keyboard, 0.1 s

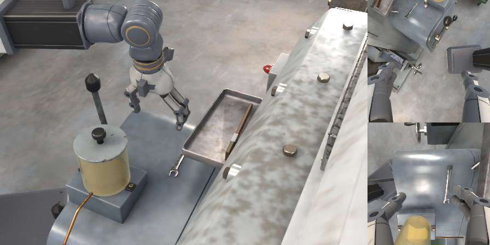R -62 652 765, 6 99 15, 91 0 -42, 92, tips 0 -55 146, 12 54 147, -12 53 147. L -172 474 1071, 13 95 -28, -99 13 -4, 126, tips 0 75 145, 12 -74 147, -12 -74 147. Camera 1693, -1 66 75, 100 1 0

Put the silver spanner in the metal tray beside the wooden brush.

R> d2 f12 s2 i1
